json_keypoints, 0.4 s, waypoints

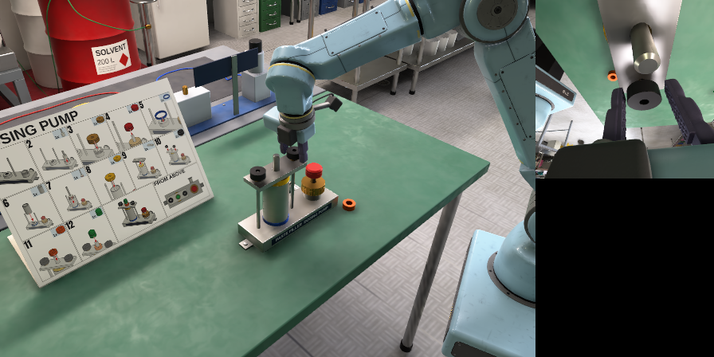R 548 103 181, -6 -17 -98, 97 -25 -2, 41. Base. Camera 241 816 693, 38 -71 -59, -88 -48 0
{"arm": {"points": [555.5, 124.1, 299.1, 518.8, 111.1, 181.6, 577.5, 95.8, 180.7]}, "base": [0.0, 0.0, 0.000]}

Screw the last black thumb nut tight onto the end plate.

{"arm": {"points": [547.5, 94.4, 302.8, 518.2, 84.9, 182.9, 576.2, 102.5, 182.7]}}
